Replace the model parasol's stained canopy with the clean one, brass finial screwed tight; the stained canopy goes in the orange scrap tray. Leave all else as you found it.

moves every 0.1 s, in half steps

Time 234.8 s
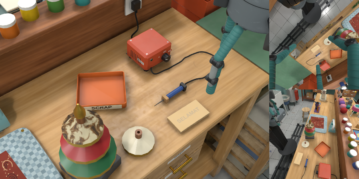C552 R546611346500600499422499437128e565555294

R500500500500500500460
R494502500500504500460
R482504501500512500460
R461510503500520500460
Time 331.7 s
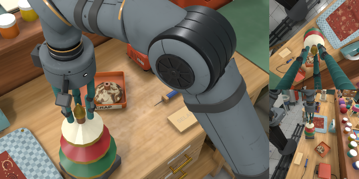C552 R467650351500600500435500424037e517570320

R500500500499390498500
R500500500499390498500e499506502
R500500500500390500500
R502500499500390500500
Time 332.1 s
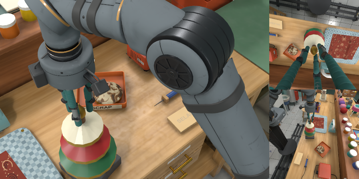C552 R467650351501600500512500401037e516570320

R499500498500390500500
R498500501500390500500
R501500502499390498500
R500500500499390498500
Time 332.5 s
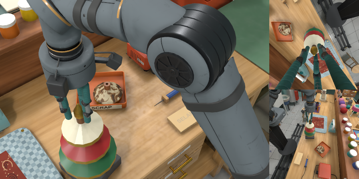C552 R467650351500600499581499442037e516569320

R500500500500398500500
R500500500500436500500
R500500500502478499500
hold
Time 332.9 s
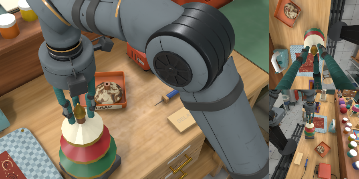C552 R467650351501600499599499487037e516568320

R500500500500500500482
hold
hold
hold
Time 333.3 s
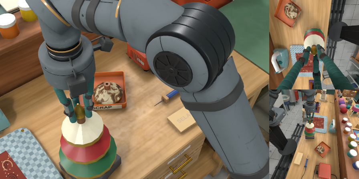C552 R467650351501600499599499488027e516568320

hold
hold
hold
hold
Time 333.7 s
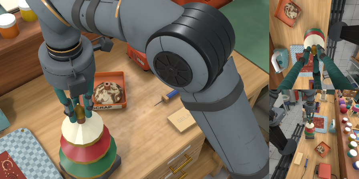C552 R467650351500600499599500488026e516568320

R500500500500544500500
R500500500500586500500e502508501
R500500500500602500490
R500500500500602500500
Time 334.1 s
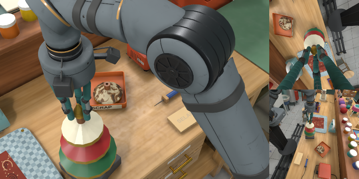C552 R467650351501600500581499441026e516569320

R500500500500602500500
R500500500500602500500
R500500500500602500500
R500500500500602500500
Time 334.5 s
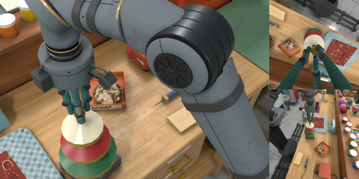C552 R467651351501600500517499401026e516569320

R500500500501604502500e504506501
R500500500501604502500
R500500500501602502500
R500500500501602502500
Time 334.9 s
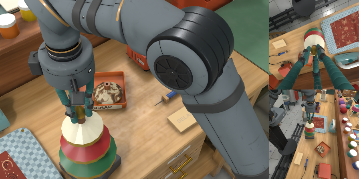C552 R467651351501600500443500418026e516570320

R500500500501602502500
R500500500501602502500
R500500500501604502500e504508501
R500500500501604502500
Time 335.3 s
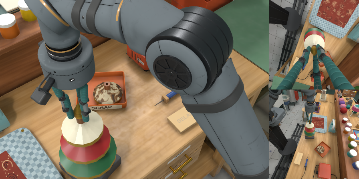C552 R467651351501600499402501481026e516571320

R500500500501602502500
R500500500501602502500
R500500500502602501500
R500500500502602501500
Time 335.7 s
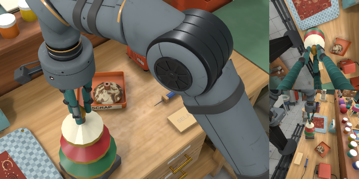C552 R467651351501600499416501555026e516571320

R500500500502604501500
R500500500500602500500e502508501
R500500500500596500500
R500500500502588499500
